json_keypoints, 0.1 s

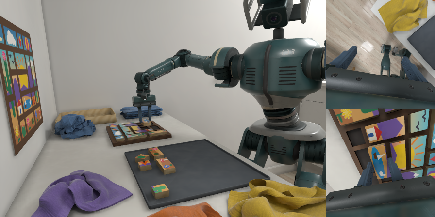R 236 -563 67, 1 0 -100, 87 -48 0, 36. L 394 282 295, 0 0 -100, 0 -100 0, 110. Base. Camera 1042 314 338, -72 -67 -18, -67 74 -6
{"right": {"points": [235.5, -563.6, 186.8, 211.8, -549.7, 66.6, 260.8, -576.9, 66.9]}, "left": {"points": [393.5, 282.4, 415.4, 393.6, 217.4, 295.5, 393.5, 347.4, 295.4]}, "base": [0.0, 0.0, 0.000]}

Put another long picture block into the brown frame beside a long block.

{"right": {"points": [232.5, -570.5, 171.8, 210.9, -558.4, 51.6, 255.6, -583.1, 51.9]}, "left": {"points": [393.5, 282.4, 415.3, 393.6, 217.4, 295.3, 393.4, 347.4, 295.3]}, "base": [-0.2, 0.0, 0.000]}
